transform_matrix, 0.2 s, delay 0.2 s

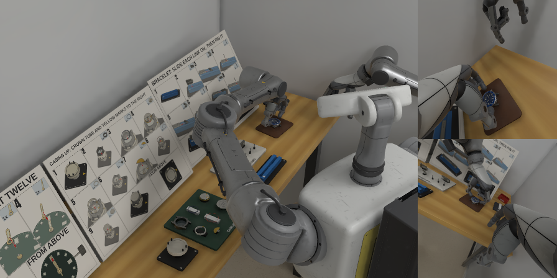R 509 -449 71, -4 13 -99, 94 33 1, 49, tips 11 6 134, 16 96 136, 7 47 80, -11 44 71. L 645 -300 20, 0 -1 -100, -23 97 -1, 29, tips 15 -20 122, 16 -82 124, 7 -47 80, -11 -43 71. Base. Camera -513 848 1120, 65 -49 -59, -60 -80 0
right matrix: -0.327 0.944 -0.040 0.509 0.935 0.329 0.133 -0.449 0.139 0.006 -0.990 0.071; gripper: 0.049; thumb: 0.011 0.006 0.134; index: 0.016 0.096 0.136; middle: 0.007 0.047 0.080; ring: -0.011 0.044 0.071
left matrix: -0.973 -0.230 0.000 0.645 -0.230 0.973 -0.011 -0.300 0.002 -0.011 -1.000 0.020; gripper: 0.029; thumb: 0.015 -0.020 0.122; index: 0.016 -0.082 0.124; middle: 0.007 -0.047 0.080; ring: -0.011 -0.043 0.071
base: 0.000 0.000 0.000

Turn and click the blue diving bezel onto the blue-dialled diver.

right matrix: -0.327 0.944 -0.041 0.509 0.935 0.329 0.132 -0.449 0.138 0.005 -0.990 0.071
left matrix: -0.951 -0.309 0.002 0.645 -0.309 0.951 -0.019 -0.300 0.004 -0.019 -1.000 0.018; thumb: 0.015 -0.019 0.122
